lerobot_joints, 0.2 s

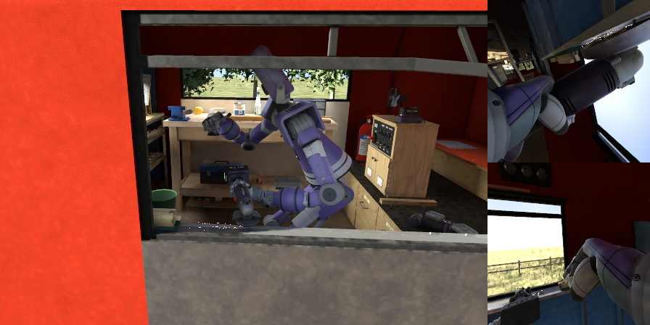R joints 61 44 -12 121 107 -54 3, 453 -63 997, -14 83 -54, 66 49 57, 0, tips 21 44 80, 18 48 125, 6 43 74, -10 40 66. L joints 8 29 -26 117 65 65 140, 379 271 850, 34 38 86, -93 -2 37, 0, tips 18 -41 117, 23 -68 122, 4 -30 96, -8 -31 95. Torso joints 298. Base. Camera 549 1499 1293, -15 -95 -28, -99 15 1
{"right_j1.pos": 61.4, "right_j2.pos": 43.6, "right_j3.pos": -11.8, "right_j4.pos": 120.9, "right_j5.pos": 107.3, "right_j6.pos": -54.2, "right_j7.pos": 2.5, "right_grip.pos": 0, "right_thumb_x.pos": 20.9, "right_thumb_y.pos": 44.3, "right_thumb_z.pos": 80.1, "right_index_x.pos": 17.6, "right_index_y.pos": 47.7, "right_index_z.pos": 124.5, "right_middle_x.pos": 5.8, "right_middle_y.pos": 43.4, "right_middle_z.pos": 74.1, "right_ring_x.pos": -9.9, "right_ring_y.pos": 40.4, "right_ring_z.pos": 65.9, "left_j1.pos": 7.8, "left_j2.pos": 29.4, "left_j3.pos": -25.5, "left_j4.pos": 117.2, "left_j5.pos": 64.9, "left_j6.pos": 65.5, "left_j7.pos": 140.1, "left_grip.pos": 0, "left_thumb_x.pos": 18.1, "left_thumb_y.pos": -40.9, "left_thumb_z.pos": 116.7, "left_index_x.pos": 23.1, "left_index_y.pos": -67.9, "left_index_z.pos": 122.2, "left_middle_x.pos": 3.8, "left_middle_y.pos": -30.5, "left_middle_z.pos": 95.8, "left_ring_x.pos": -7.6, "left_ring_y.pos": -30.7, "left_ring_z.pos": 95.3, "t1.pos": 298.2, "forward.pos": 0.0, "left.pos": 0.0, "turn_left.pos": 0.0}

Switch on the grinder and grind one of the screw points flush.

{"right_j1.pos": 61.2, "right_j2.pos": 43.6, "right_j3.pos": -11.7, "right_j4.pos": 121.0, "right_j5.pos": 107.4, "right_j6.pos": -54.2, "right_j7.pos": 2.5, "right_grip.pos": 0, "right_thumb_x.pos": 20.9, "right_thumb_y.pos": 44.5, "right_thumb_z.pos": 80.2, "right_index_x.pos": 17.5, "right_index_y.pos": 47.9, "right_index_z.pos": 124.5, "right_middle_x.pos": 5.8, "right_middle_y.pos": 43.3, "right_middle_z.pos": 74.0, "right_ring_x.pos": -9.9, "right_ring_y.pos": 40.4, "right_ring_z.pos": 65.8, "left_j1.pos": 7.5, "left_j2.pos": 29.1, "left_j3.pos": -25.3, "left_j4.pos": 118.8, "left_j5.pos": 66.3, "left_j6.pos": 64.8, "left_j7.pos": 140.0, "left_grip.pos": 0, "left_thumb_x.pos": 20.1, "left_thumb_y.pos": -63.1, "left_thumb_z.pos": 107.3, "left_index_x.pos": 23.0, "left_index_y.pos": -62.7, "left_index_z.pos": 121.6, "left_middle_x.pos": 3.0, "left_middle_y.pos": -25.6, "left_middle_z.pos": 90.6, "left_ring_x.pos": -6.3, "left_ring_y.pos": -26.5, "left_ring_z.pos": 91.2, "t1.pos": 298.5, "forward.pos": 0.0, "left.pos": 0.1, "turn_left.pos": 0.0}
